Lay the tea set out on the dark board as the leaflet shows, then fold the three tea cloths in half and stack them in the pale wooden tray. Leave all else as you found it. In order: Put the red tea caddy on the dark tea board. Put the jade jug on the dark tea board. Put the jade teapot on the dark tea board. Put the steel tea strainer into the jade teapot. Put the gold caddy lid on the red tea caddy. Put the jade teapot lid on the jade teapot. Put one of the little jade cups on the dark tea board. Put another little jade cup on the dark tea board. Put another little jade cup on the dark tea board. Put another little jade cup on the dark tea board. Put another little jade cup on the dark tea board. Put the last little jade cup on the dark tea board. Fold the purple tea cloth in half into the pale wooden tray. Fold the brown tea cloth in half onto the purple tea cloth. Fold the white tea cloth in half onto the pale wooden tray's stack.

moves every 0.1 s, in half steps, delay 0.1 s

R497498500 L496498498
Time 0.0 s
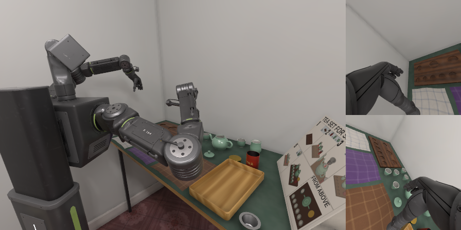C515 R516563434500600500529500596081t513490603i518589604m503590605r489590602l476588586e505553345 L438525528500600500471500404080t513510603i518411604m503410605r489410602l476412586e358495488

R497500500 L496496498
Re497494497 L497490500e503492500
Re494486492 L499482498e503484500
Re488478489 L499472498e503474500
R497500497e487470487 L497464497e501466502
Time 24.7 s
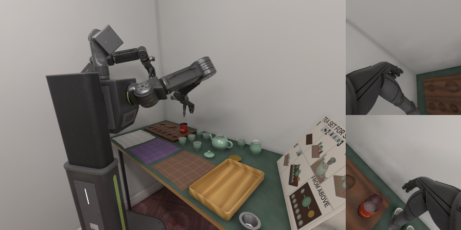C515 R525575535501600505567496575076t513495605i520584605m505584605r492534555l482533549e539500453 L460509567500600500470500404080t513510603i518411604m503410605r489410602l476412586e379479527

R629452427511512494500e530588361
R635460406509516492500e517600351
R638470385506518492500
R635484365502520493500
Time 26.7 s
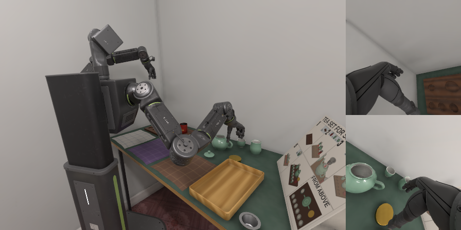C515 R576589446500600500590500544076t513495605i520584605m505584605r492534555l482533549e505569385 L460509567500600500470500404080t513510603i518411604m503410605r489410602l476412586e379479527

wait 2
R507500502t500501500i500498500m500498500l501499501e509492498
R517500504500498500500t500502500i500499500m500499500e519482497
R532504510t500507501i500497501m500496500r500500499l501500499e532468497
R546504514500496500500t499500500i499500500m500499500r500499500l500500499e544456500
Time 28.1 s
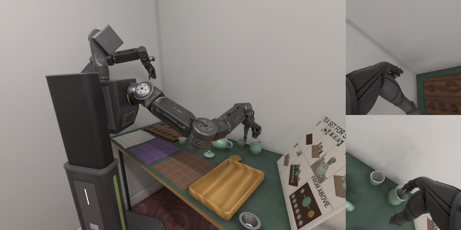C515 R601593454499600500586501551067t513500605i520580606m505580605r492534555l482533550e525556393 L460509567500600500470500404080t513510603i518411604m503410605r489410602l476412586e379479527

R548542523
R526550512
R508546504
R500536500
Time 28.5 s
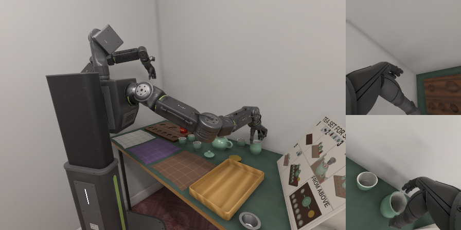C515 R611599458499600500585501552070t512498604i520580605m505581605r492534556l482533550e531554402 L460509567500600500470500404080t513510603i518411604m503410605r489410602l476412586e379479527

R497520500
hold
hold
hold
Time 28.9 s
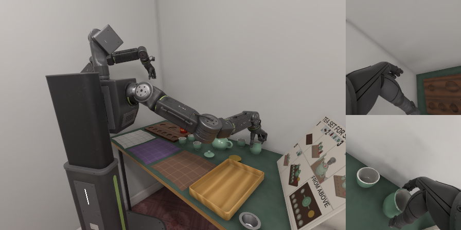C515 R611604458500600500585500552070t512498604i520580605m505581605r492534556l482533550e531556403 L460509567500600500470500404080t513510603i518411604m503410605r489410602l476412586e379479527

hold
Rt500506500i500495500m500495500
hold
Rt500506500m500495500
Rt500506500i500495500m500495500
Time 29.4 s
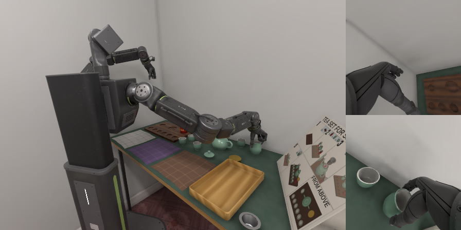C515 R611604458500600500585500552061t513503604i520576605m505576605r492534556l482533550e530556403 L460509567500600500470500404080t513510603i518411604m503410605r489410602l476412586e379479527

Rt500506500i500495500m500495500
Rt500505500i500495500m500495500
Rt500505500i500495500m500495500
Rt500500501i500495500m500495500
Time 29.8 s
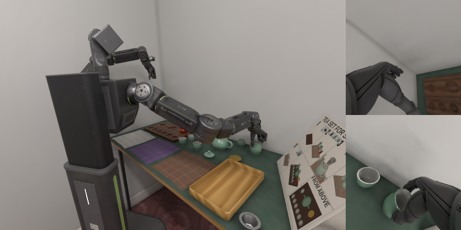C515 R611604458500600500585500552051t513508604i520571605m505571605r492534556l482533550e530556403 L460509567500600500470500404080t513510603i518411604m503410605r489410602l476412586e379479527

Rt500499500i500495500m500495500
Ri500501500m500498500
Rt500507500i500499500r500500499l500500499
Rt501514499i500496500m500497499r500500497l500500498
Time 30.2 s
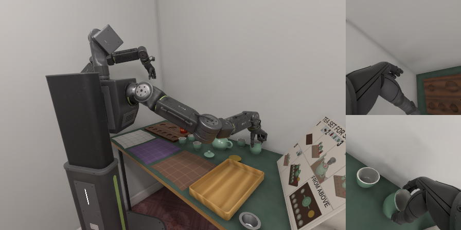C515 R611604459500600500585500552048t513507604i520568605m505567605r492534556l482533550e531556403 L460509567500600500470500404080t513510603i518411604m503410605r489410602l476412586e379479527

Rt501518498i499492499m500494498l501500498
Rt501516498m500493498l501500498
Rt501516498i499491499m500491498r500500498l501500498
Rr500500498
Rr500500498l500500498
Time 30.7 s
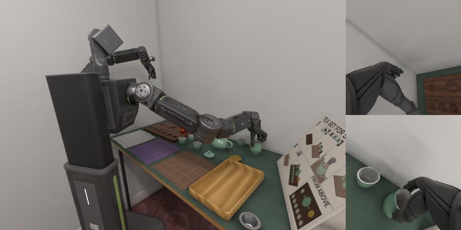C515 R611604458500600500585500552045t513510605i520567605m505567605r492534552l483533547e531556403 L460509567500600500470500404080t513510603i518411604m503410605r489410602l476412586e379479527

Rt500516498m500492499r500500498l500500498
hold
Rr500500498l500501498
hold
Re495516509
Rr500501498l500501499e488536520
Re483550530
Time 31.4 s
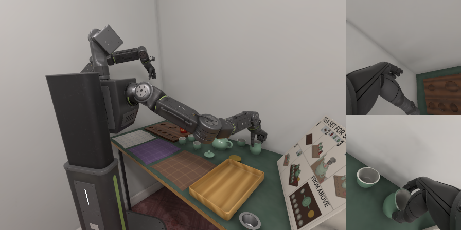C515 R611604458500600500585500552045t513510605i520567605m505567605r492534549l482534544e530556403 L460509567500600500470500404080t513510603i518411604m503410605r489410602l476412586e379479527

R497496500e483550532
R496486498e489534525
R496470498r499501499
R496446495
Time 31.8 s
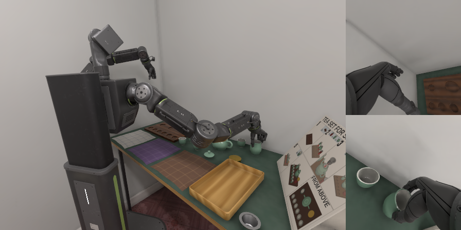C515 R611604458500600500585500552045t512510605i520567605m505567606r492535547l482535543e528564407 L460509567500600500470500404080t513510603i518411604m503410605r489410602l476412586e379479527

R495426497
R493402498
R487392503e520456483
R467400520500496500500e520444471
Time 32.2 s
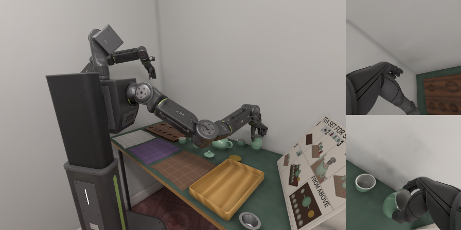C515 R611593458500600500585500552045t512510605i520567605m505567606r491536547l482535543e529562406 L460509567500600500470500404080t513510603i518411604m503410605r489410602l476412586e379479527

R444420539500492500500e516436460
R422450560500490500500e512448467
R409476573500488503500e504478486
R405494579500486503500
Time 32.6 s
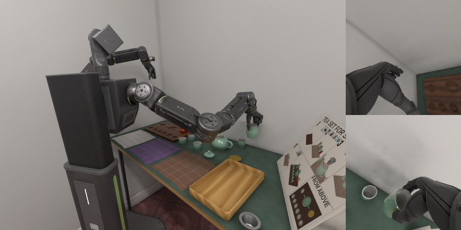C515 R604579463501600500584499554045t512510605i520567605m505567606r491536547l482535543e531554401 L460509567500600500470500404080t513510603i518411604m503410605r489410602l476412586e379479527

R403498580501486502500 L497500500
R403500580501486502500
R403498580501486502500
R403498580501486502500
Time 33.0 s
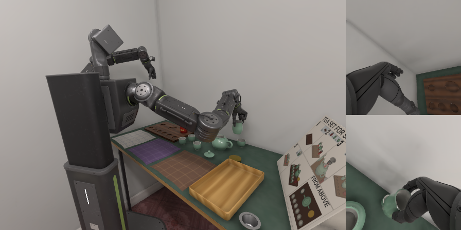C515 R587579479500600500579500561045t512510605i520567605m505567606r491536547l482535543e531553402 L460509567500600500470500404080t513510603i518411604m503410605r489410602l476412586e379479527

R402500579501486502500
R402500579501486502500e524472529
R403500580501486502500e531460534
R403498580501486502500
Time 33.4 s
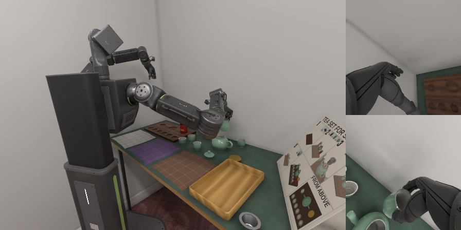C515 R573579491500600499575500566045t512510605i520567605m505567606r491536547l482535543e534551405 L460509567500600500470500404080t513510603i518411604m503410605r489410602l476412586e379479527

R405498579501486502500
R417496569501486502500
R429496559501486502500
R442498546501488502500e519458542
